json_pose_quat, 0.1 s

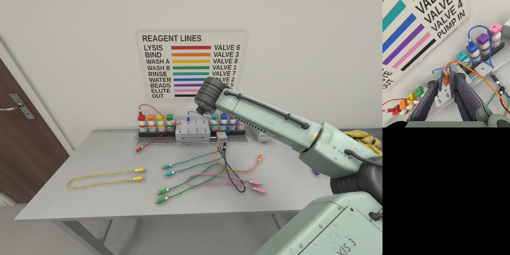R 814 3 1065, 80 4 -59, -32 -81 -50, 13. Base. Head 6 36. Camera 243 9 1363, 81 8 -58, 10 -100 0
{"arm": {"position": [0.814, 0.003, 1.065], "rotation": [0.158, -0.851, 0.268, -0.423], "gripper": 0.013}, "base": [0.000, 0.000, 0.000], "head": [0.100, 0.621]}

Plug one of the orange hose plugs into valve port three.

{"arm": {"position": [0.831, 0.019, 1.041], "rotation": [0.137, -0.838, 0.155, -0.505], "gripper": 0.000}, "head": [0.099, 0.623]}
